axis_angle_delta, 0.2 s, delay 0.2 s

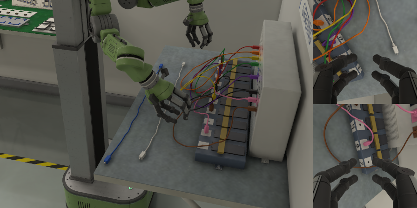R 413 -416 134, 61 16 -78, 79 -20 58, 28, tips 19 -22 147, 18 22 147, -18 22 146, -18 -22 147. L 399 139 141, 19 -4 -98, -85 49 -18, 28, tips 18 22 147, 18 -22 147, -18 -22 147, -18 22 147. Base. Camera 553 -1385 816, -19 81 -55, 97 24 2

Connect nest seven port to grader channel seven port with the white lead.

right position: -5.9 -3.5 -4.3; rotation: -0.31 0.95 -0.06 22.7; gripper: 2.8; thumb: 0.0 0.0 0.0; index: 0.0 0.0 0.0; middle: 0.0 0.1 0.0; ring: 0.0 0.0 0.0
left position: -5.1 1.3 -5.3; rotation: -0.03 0.37 0.93 20.4; thumb: 0.0 0.0 0.0; index: 0.0 0.0 0.0; middle: 0.0 0.1 0.0; ring: 0.0 0.0 0.0
base: 0.0 0.0 0.0
